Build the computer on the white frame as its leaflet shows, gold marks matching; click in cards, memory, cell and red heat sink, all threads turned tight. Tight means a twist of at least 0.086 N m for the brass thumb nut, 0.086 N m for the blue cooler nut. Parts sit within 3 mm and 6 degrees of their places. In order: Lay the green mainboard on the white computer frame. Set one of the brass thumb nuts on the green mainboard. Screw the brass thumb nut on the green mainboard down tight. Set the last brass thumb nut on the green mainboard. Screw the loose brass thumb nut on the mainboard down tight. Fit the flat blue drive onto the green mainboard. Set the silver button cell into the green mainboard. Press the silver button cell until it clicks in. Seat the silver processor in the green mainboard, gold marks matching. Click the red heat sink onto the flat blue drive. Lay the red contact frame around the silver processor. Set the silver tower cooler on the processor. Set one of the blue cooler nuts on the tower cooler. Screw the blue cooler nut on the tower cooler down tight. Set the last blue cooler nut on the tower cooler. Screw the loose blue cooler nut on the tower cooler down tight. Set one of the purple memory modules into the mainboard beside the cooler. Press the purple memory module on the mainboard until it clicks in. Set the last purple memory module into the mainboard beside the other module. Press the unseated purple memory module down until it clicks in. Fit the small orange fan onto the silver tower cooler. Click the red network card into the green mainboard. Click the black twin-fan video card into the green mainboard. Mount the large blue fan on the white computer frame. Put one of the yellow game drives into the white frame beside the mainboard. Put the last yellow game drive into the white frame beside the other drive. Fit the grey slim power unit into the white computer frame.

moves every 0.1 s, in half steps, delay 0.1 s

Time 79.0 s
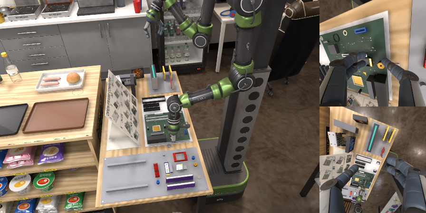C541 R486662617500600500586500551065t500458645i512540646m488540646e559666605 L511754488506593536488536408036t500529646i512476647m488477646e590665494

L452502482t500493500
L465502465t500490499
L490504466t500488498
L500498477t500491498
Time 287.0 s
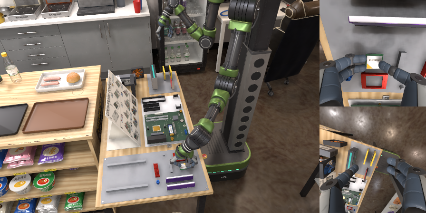C541 R503690666500600500586500550065t500458645i512540646m488540646e577694653 L521761439500600499400500495024t500520629i512479630m488479630e580689515

hold
L502496501
L502492501
L502488501
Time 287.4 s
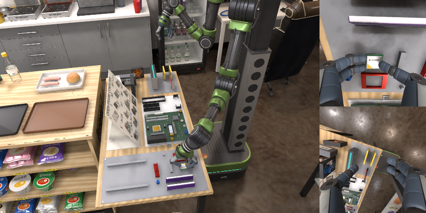C541 R503690666500600500586500550065t500458645i512540646m488540646e577694653 L521761439500600499400500495024t500520629i512479630m488480631e580689515

L502482501500502500500
L500472504502508501500
L496460510502518501500
L487446529501532503500
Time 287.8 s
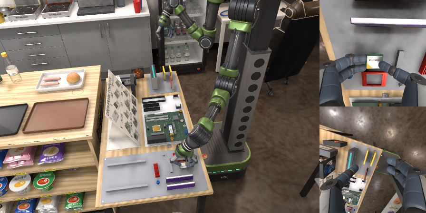C541 R503690666500600500586500550065t500458645i512540646m488540646e577694653 L521758439500600500400500496024t500520629i512479630m488480631e580689515

L476442551501544503500
L461450582500556504500
L448462604501564506500
L441478619501570506500
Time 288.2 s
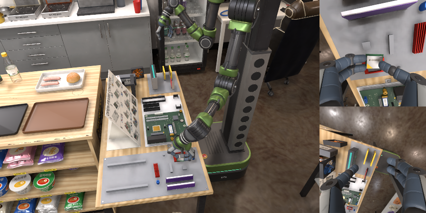C541 R503690666500600500586500550065t500458645i512540646m488540646e577694653 L517750446498600500402498519024t500520629i512479630m488480631e580689517

L438488624502572504500
L439496627502572504500
L437496626501572506500
L437498626501572506500
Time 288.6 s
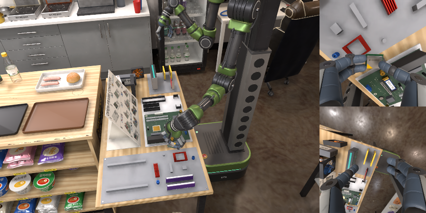C541 R503690666500600500586500550065t500458645i512540646m488540646e577694653 L506747466496600501418496556024t500520629i512479630m488480631e578690522

L437498626501572506500
L437502626502572504500
L439506622502570504500
L445516609502564504500
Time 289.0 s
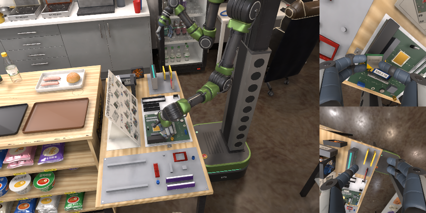C541 R503690666500600500586500550065t500458645i512540646m488540646e577694653 L495747487495600503448494585024t500520629i512479630m488480631e574690525

L455528592502556504500
L470538564502544504500
L483540539502534504500
L493532519502522504500
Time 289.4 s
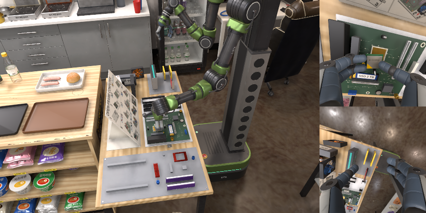C541 R502690666500600500586500550065t500458645i512540646m488540646e577694653 L486751503495600506480493598024t500520629i512479630m488480631e568689526

L498520508501514503500
L501510503
hold
hold
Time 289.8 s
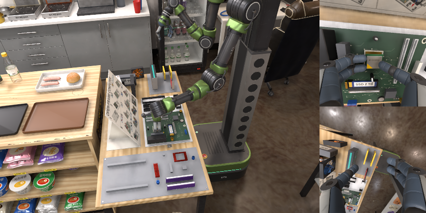C541 R503690666500600500586500550065t500458645i512540646m488540646e577694653 L485756506494600507490492599024t500520629i512479630m488480631e566688525

hold
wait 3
Li500502500m500503498
L503500499
hold
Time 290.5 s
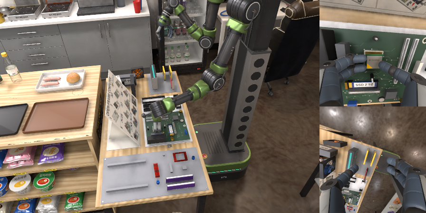C541 R503690666500600500586500550065t500458645i512540646m488540646e577694653 L485756506494600507491492599024t500520629i512479630m488480631e565688525

hold
hold
L501500498503500499500
L501502498504500498500
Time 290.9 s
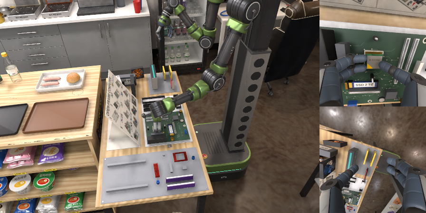C541 R503690666500600500586500550065t500458645i512540646m488540646e577694653 L485756506494600507491492599024t500521629i512480630m488480630e566688525

L501504498505498496500
L502498501500500500500
L503498499502500501500
hold
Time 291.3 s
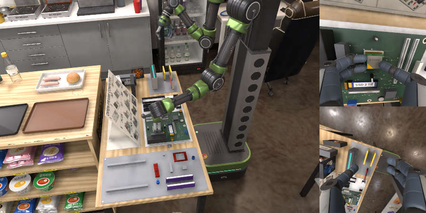C541 R503690666500600500586500550065t500458645i512540646m488540646e577694653 L485756506495600508490492599024t500521629i512480630m488480630e564687525

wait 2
L501498498500500500500
hold
L502500497503498499500
L502502497504498498500
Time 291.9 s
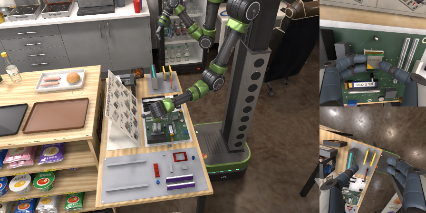C541 R503690666500600500586500550065t500458645i512540646m488540646e577694653 L485756506495599509490491599024t500521629i512480630m488480630e565687525

L502506497
L504510498t500495497
L501500498500500500500
L503498499
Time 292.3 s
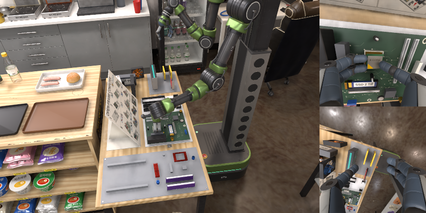C541 R503690667500600500586500550065t500458645i512540646m488540646e577694653 L485756506496599509489490599024t500521629i512481630m488481630e564687524

hold
hold
hold
hold
L504496498502500501500
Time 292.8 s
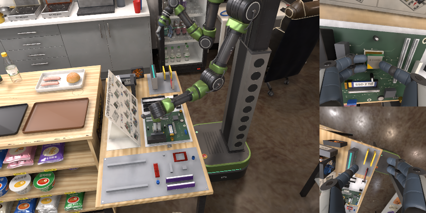C541 R503690666500600500586500550065t500458645i512540646m488540646e577694653 L485756506496599509489490599024t500521629i512480630m488480630e564687524

L502494497
hold
L502496497502500501500
hold
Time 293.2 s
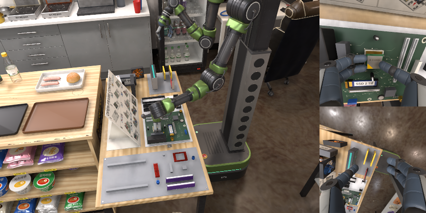C541 R503690666500600500586500550065t500458645i512540646m488540646e577694653 L486756506496599510490490599024t500521629i512480630m488480630e564687524

L503498499501500503500
hold
hold
hold
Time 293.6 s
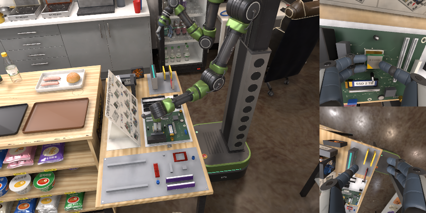C541 R503690666500600500586500550065t500458645i512540646m488540646e577694653 L486756506495599510490490599024t500521629i512480630m488480630e565687524

hold
L501502498501500503500
L501504498502500504500
L501506498
L501498498502500501500
hold
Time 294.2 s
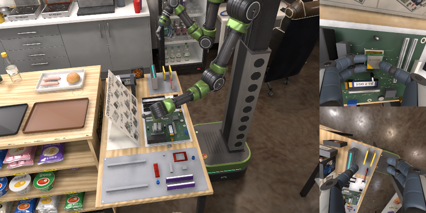C541 R503690666500600500586500550065t500458645i512540646m488540646e577694653 L486756506493599510490489599024t500521629i512480630m488480630e565688524

hold
hold
hold
hold
L503500499501502503500
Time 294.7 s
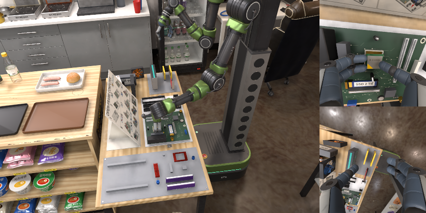C541 R503690666500600500586500550065t500458645i512540646m488540646e577694653 L485756506493599510490489599024t500521629i512480630m488480630e565688524

L503502499
L503506499
L501510498501500503500
L501514498
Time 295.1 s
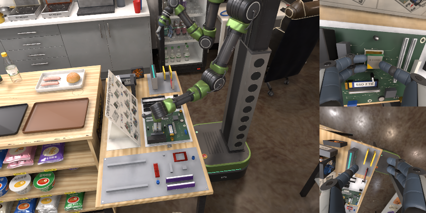C541 R503690666500600500586500550065t500458645i512540646m488540646e577694653 L485756506492599510490489599024t500521629i512480630m488480630e565688525

L501498498500500500500m500501500
hold
hold
L503498499
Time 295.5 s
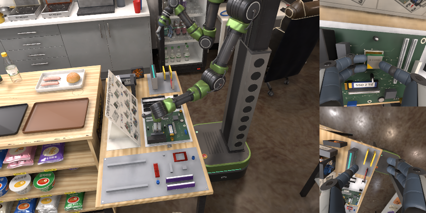C541 R502690666500600500586500550065t500458645i512540646m488540646e577694653 L485756506492599509490490599024t500521629i512480630m488480630e566688525

hold
hold
L503498499503502502500
L504496498
L504496498
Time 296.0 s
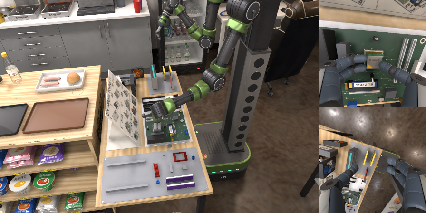C541 R503690666500600500586500550065t500458645i512540646m488540646e577694653 L485756506492599510490489599024t500521629i512480631m488480630e566688525

L506496499503500499500
hold
hold
hold
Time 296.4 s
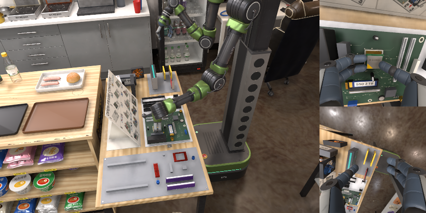C541 R503690666500600500586500550065t500458645i512540646m488540646e577694653 L486755506492599511491488599024t500521629i512480631m488480630e566688524

hold
L500502500501498498500
L500504500499498497500
L500506500499498497500
L500510500
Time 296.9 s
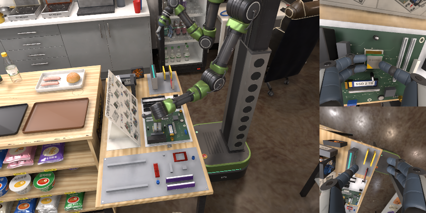C541 R503690666500600500586500550065t500458645i512540646m488540646e577694653 L486755506493599511490488599024t500521629i512480631m488480631e565688524

L500512500t500496499
L501498498
hold
L502494497
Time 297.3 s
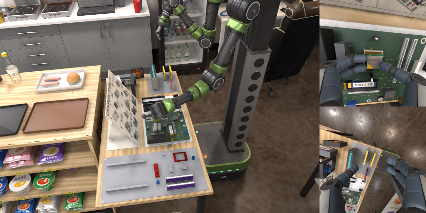C541 R503690666500600500586500550065t500458645i512540646m488540646e577694653 L485756506494599511489489599024t500521629i512480631m488480630e565687524

hold
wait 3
L501502498
L501504498503500499500
L501508498
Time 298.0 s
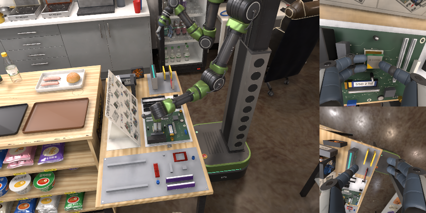C541 R503690666500600500586500550065t500458645i512540646m488540646e577694653 L485756506494599511489488599024t500521629i512480631m488480630e565687524

L501512498
L501500498500500500500
hold
hold
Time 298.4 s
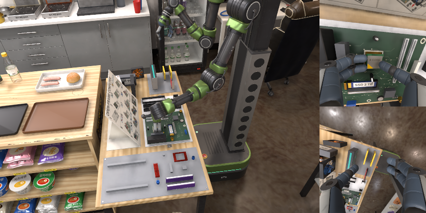C541 R503690667500600500586500550065t500458645i512540646m488540646e577694653 L485756506494599511489488599024t500521630i512480630m488481630e564687524

hold
hold
hold
hold
L501494498502502501500
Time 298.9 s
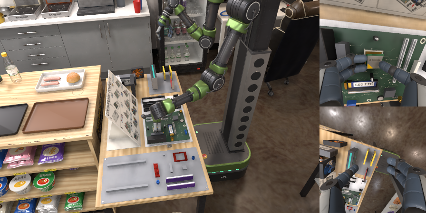C541 R503690666500600500586500550065t500458645i512540646m488540646e577694653 L485756506494599511489488599024t500521630i512480630m488481630e565687524

L501492498
L502492497
hold
L503496499502500501500
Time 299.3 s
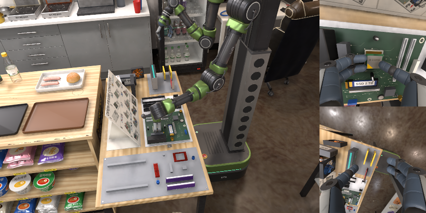C541 R503690666500600500586500550065t500458645i512540646m488540646e577694653 L485755505494599512490488599024t500521629i512480631m488480630e565687524

hold
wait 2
L503500499
L506502501502500501500
L506504501
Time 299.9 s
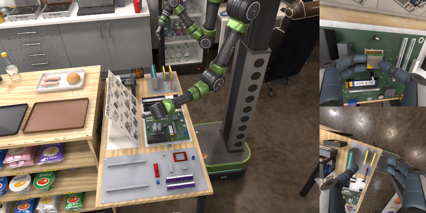C541 R503690666500600500586500550065t500458645i512540646m488540646e577694653 L485755505494599512490487599024t500521629i512480631m488480630e565687524

L506508501502498501500
L504512500
L503498499500500500500
hold
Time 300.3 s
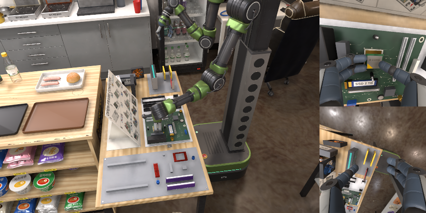C541 R503690666500600500586500550065t500458645i512540646m488540646e577694653 L486756506493599513489487599024t500521629i512480631m488480630e565687524

hold
L501496498502500501500
hold
hold
